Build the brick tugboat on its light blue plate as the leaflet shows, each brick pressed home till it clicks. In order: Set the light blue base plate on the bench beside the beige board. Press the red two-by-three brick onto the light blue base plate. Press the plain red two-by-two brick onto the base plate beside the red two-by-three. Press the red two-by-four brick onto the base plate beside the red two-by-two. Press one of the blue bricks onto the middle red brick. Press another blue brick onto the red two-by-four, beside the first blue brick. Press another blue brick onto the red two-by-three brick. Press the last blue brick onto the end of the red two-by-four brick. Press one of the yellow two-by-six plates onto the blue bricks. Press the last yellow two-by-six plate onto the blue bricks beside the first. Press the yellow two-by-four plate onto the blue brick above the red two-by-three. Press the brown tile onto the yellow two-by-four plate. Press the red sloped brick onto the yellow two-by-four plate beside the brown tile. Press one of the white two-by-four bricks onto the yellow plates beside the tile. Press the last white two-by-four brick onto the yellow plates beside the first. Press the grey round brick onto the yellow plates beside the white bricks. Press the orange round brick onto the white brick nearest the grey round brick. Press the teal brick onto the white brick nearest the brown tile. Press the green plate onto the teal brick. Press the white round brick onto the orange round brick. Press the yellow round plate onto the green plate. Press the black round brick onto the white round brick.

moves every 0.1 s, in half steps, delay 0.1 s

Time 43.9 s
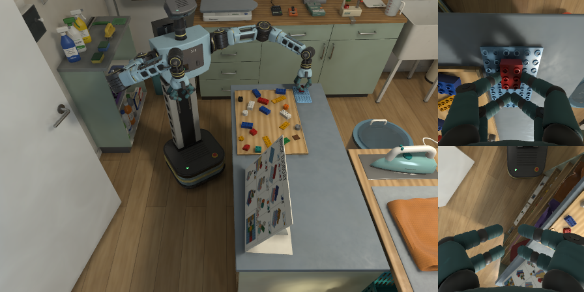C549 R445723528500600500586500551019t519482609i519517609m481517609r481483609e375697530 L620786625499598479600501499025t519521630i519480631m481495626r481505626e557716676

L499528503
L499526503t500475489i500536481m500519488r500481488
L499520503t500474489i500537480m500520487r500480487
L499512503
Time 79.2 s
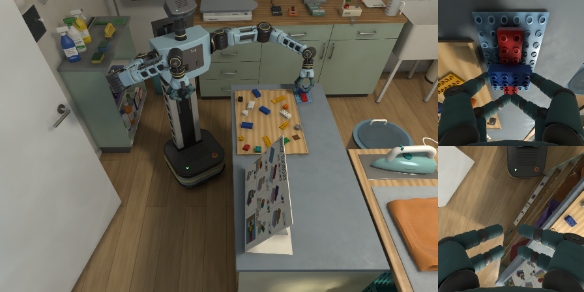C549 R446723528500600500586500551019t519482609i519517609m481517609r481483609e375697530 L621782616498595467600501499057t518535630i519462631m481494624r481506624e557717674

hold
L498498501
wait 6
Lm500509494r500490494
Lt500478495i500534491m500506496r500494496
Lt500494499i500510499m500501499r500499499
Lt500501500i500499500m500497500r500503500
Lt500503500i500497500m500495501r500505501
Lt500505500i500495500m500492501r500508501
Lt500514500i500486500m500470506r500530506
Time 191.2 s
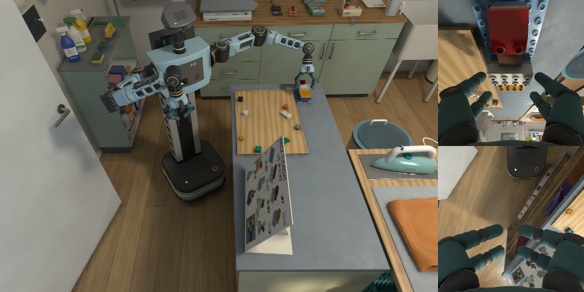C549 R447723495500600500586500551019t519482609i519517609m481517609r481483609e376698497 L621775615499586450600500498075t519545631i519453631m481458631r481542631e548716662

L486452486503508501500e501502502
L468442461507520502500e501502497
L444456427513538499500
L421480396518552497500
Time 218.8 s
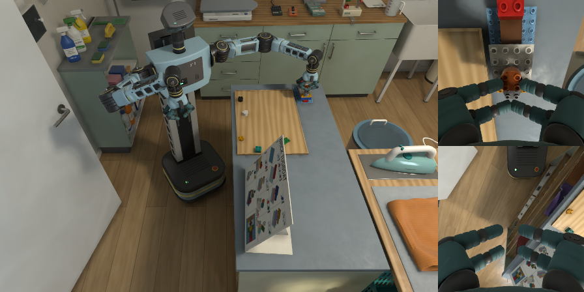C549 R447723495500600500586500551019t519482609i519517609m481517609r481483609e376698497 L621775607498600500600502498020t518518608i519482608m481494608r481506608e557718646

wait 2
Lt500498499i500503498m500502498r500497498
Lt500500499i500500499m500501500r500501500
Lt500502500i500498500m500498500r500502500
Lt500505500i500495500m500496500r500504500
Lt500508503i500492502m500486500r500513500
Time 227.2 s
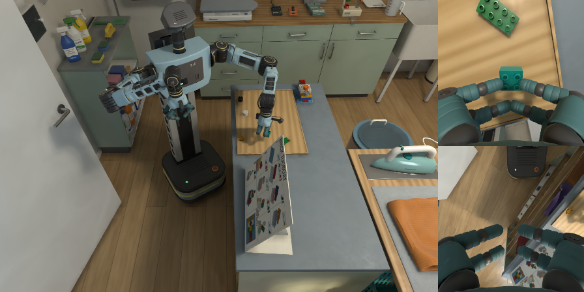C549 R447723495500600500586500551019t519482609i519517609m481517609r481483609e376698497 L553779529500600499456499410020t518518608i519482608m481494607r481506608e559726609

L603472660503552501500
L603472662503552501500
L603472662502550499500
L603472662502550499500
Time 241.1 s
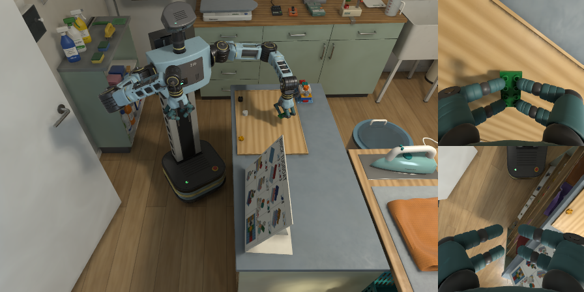C549 R447723495500600500586500551019t519482609i519517609m481517609r481483609e376698497 L580779559501600499550499413014t519515609i519485609m481485609r481515609e560723634

L531468675503510501500
L542468670503510503500
L554468666501508502500
L567470663501508502500e445466573
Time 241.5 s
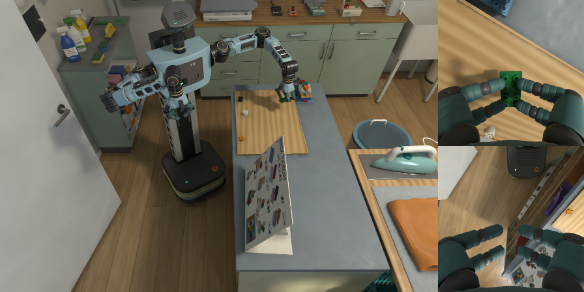C549 R447723495500600500586500551019t519482609i519517609m481517609r481483609e376698497 L586774587501600499545499411014t519515609i519485609m481485609r481515609e552714656

L580470656502508499500e457478551
L594470648502510499500e475492529
L601472633502508499500e496502506
L601474615502508499500
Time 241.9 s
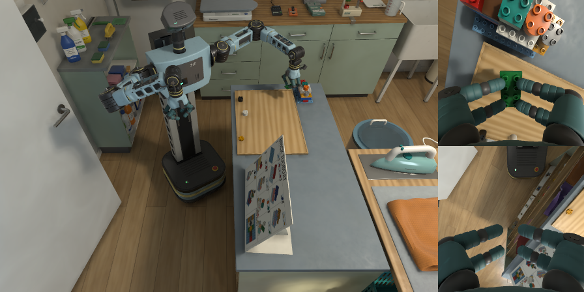C549 R447723495500600500586500551019t519482609i519517609m481517609r481483609e376698497 L598770612500600499541499409014t519515609i519485609m481485609r481515609e544709666

L589478590502506499500
L569484568
L544490543
L524494523
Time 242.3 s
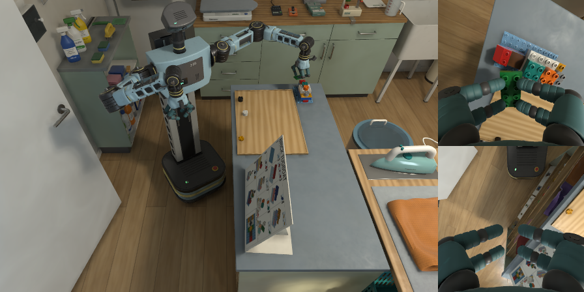C549 R447723495500600500586500551019t519482609i519517609m481517609r481483609e376698497 L615766629499600499537500407014t519515609i519485609m481485609r481515609e547710663

hold
Lt500497499i500505497m500505497r500496498
L499498503
hold
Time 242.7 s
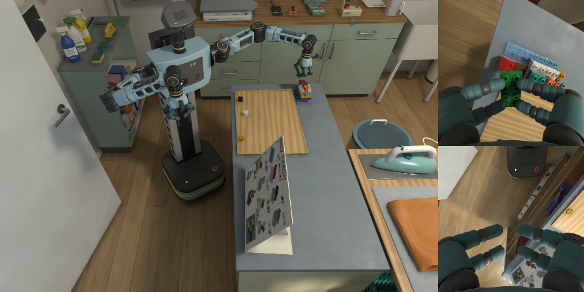C549 R447723495500600500586500551019t519482609i519517609m481517609r481483609e376698497 L617766631500600500537500407014t519515609i519485609m481485609r481515609e547711663

Lt500497498r500495497
B497502497
B489506488
B478512476
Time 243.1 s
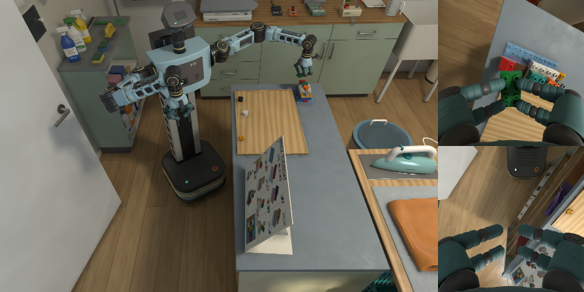C549 R447724495500600500586500550019t519482609i519517609m481517609r481483609e376698498 L617766630500600500537500407014t519515609i519485609m481485609r481515609e547711663

B466519465
B457525456
B452529449
B449531445
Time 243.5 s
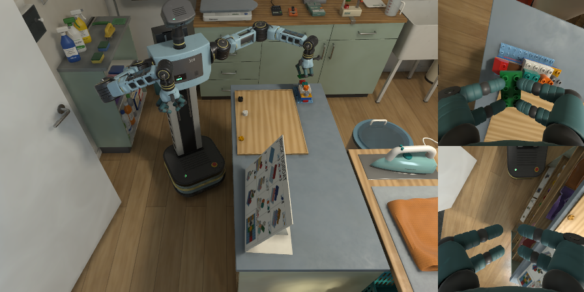C549 R435723510500600500591500542019t519482609i519517609m481517609r481483609e365698520 L618765628500600500527500404014t519515609i519485609m481485609r481515609e552710667

B448531445
B450530447
L497498499 B456527452
B463522461
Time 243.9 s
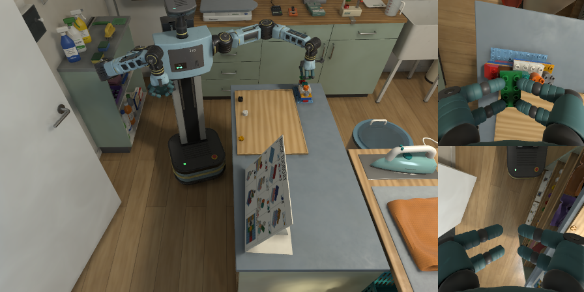C549 R419723541500600500597500524019t519482609i519517609m481517609r481483609e351698567 L621766622500600500509500400014t519515609i519485609m481485609r481515609e564711673

L497498497500502500500 B473515471
B484509483
hold
hold
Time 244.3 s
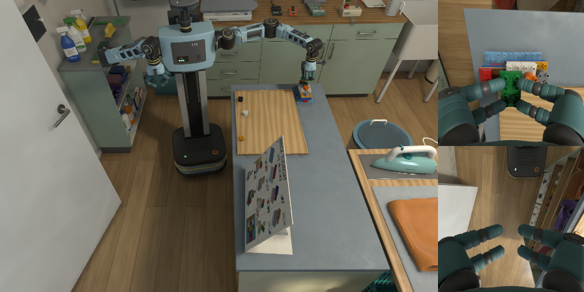C549 R414723554500600500599500517019t519482609i519517609m481517609r481483609e349698581 L622766620500600500501500400014t519515609i519485609m481485609r481515609e568711674

hold
hold
hold
L498508505499500498500
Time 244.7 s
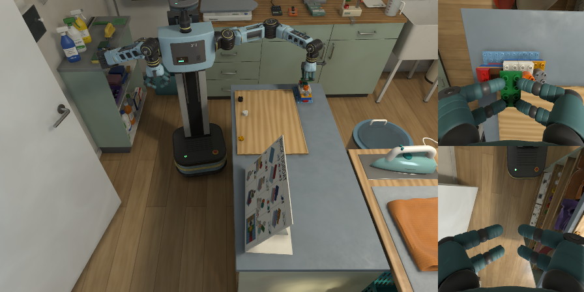C549 R414724553500600500599500517019t519482609i519517609m481517609r481483609e349698581 L621766619500600500501500400014t519515609i519485609m481485609r481515609e568711674

L496518501499500496500
L496524500
L496524501499500496500
L497522503
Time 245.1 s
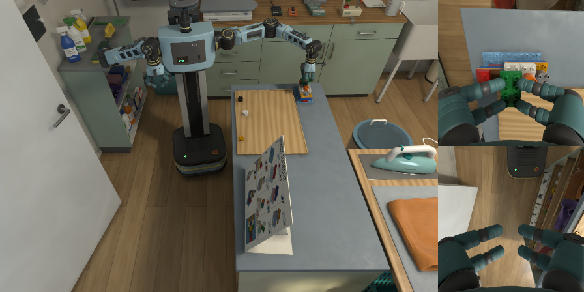C549 R414723553500600500599500517019t519482609i519517609m481517609r481483609e349698581 L621769619501600500501500400014t519515609i519485609m481485609r481515609e567710675

L497518503
L497516503
L496518501
L498524501
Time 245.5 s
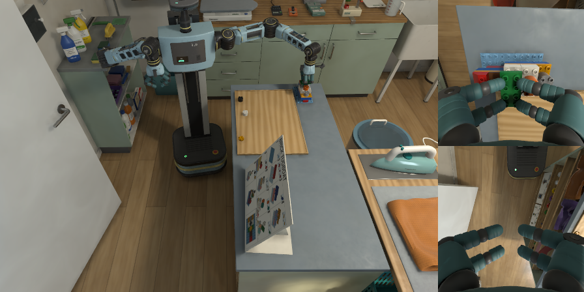C549 R414723553500600500599500517019t519482609i519517609m481517609r481483609e349698581 L621771620502600499501499400014t519515609i519485609m481485609r481515609e567710676

L498530501t500496498m500505497r500494496
L498530501t500495498i500506497m500506497r500494497
L498528501t500495498
L498522501
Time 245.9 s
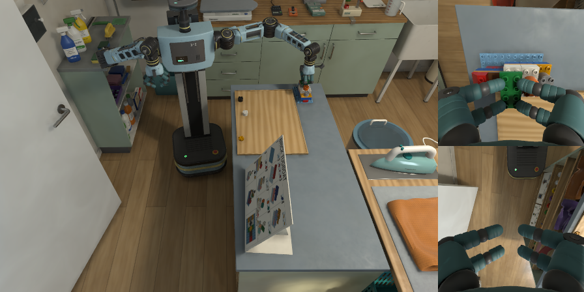C549 R413723553500600500599500517019t519482609i519517609m481517609r481483609e349698580 L621772620503600499501499400014t519515608i519484608m481485607r481515607e567710675

L498514501
R504498500 L498510501
L498506501
L498504501
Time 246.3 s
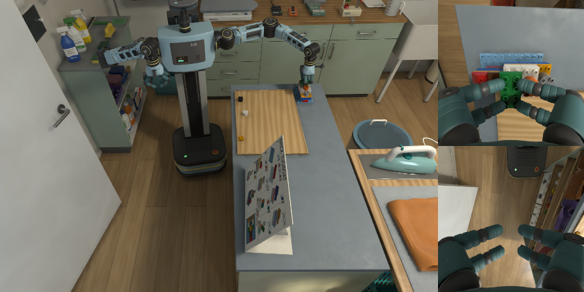C549 R414724553500600500599500517019t519482609i519517609m481517609r481483609e349698580 L621772620503600499501499400014t519515608i519484608m481485607r481515607e567710675

hold
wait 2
L499500503
L499494503
L498490501
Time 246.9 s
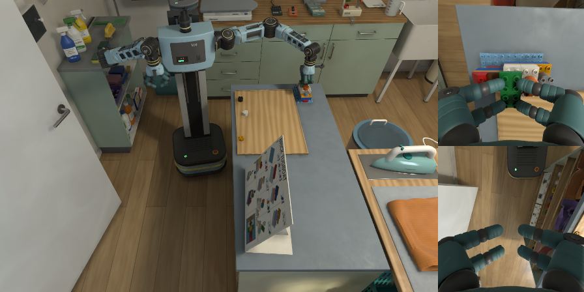C549 R414723553500600500599500517019t519482609i519517609m481517609r481483609e349698581 L621772620502600499501499400014t519515609i519484608m481485608r481515608e567710675

L498488501
L498488501t500497498i500505497m500505497r500496497
Lr500496498
hold
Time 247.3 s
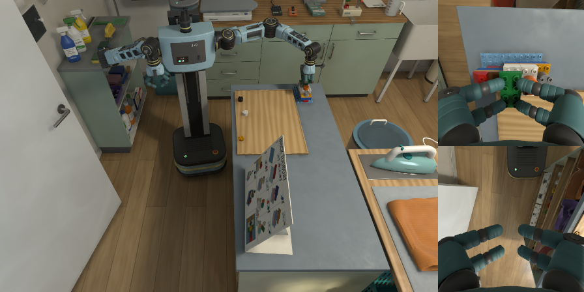C549 R414723553500600500599500517019t519482609i519517609m481517609r481483609e349698581 L621770620502600499501499400014t519514609i519484609m481485609r481515608e567710676

hold
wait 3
L496498501
hold
hold
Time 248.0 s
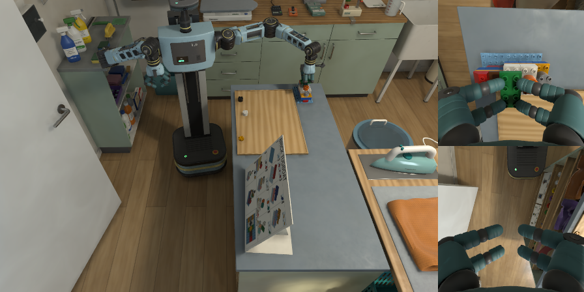C549 R414723553500600500599500517019t519482609i519517609m481517609r481483609e349698581 L621770619502600499501499400014t519515609i519484609m481485609r481515609e567710676

hold
L496502500502502499500
L495504498
L496508495
L497510497501502497500
L497514499
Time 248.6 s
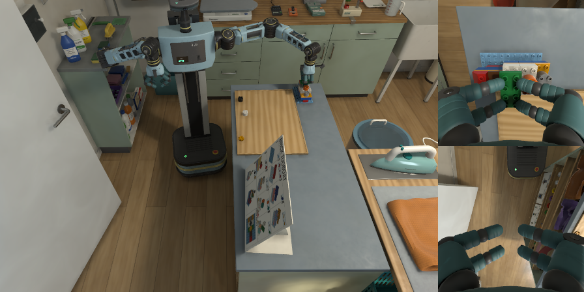C549 R414723553500600500599500517019t519482609i519517609m481517609r481483609e349698581 L621771619502600500500500400014t519515609i519484609m481485609r481515609e567710675

L498518501
L498524501500500500500i500506497m500505497r500495497
L498528501m500506497r500494497
L497524503t500496498i500507496m500507496r500494496
